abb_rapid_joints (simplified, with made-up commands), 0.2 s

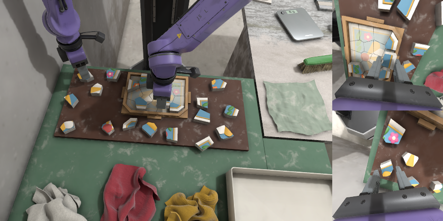R joints 135 -5 -4 126 38 -13 30, 378 -256 64, 0 0 -100, 86 51 0, 46. L joints 112 4 42 90 -45 -56 -11, 481 25 78, 0 0 -100, 100 0 0, 36. Torso joints 730. Camera 859 32 704, -48 1 -88, -6 100 5
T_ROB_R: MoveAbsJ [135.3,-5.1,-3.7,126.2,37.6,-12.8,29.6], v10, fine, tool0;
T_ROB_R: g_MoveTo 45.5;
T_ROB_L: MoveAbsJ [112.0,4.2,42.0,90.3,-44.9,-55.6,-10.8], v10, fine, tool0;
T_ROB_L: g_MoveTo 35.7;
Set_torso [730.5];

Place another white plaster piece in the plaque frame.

T_ROB_R: MoveAbsJ [135.1,-5.2,-3.8,126.2,37.9,-12.8,30.0], v10, fine, tool0;
T_ROB_L: MoveAbsJ [112.1,3.9,41.8,90.3,-44.8,-55.2,-11.0], v10, fine, tool0;
T_ROB_L: g_MoveTo 26.2;
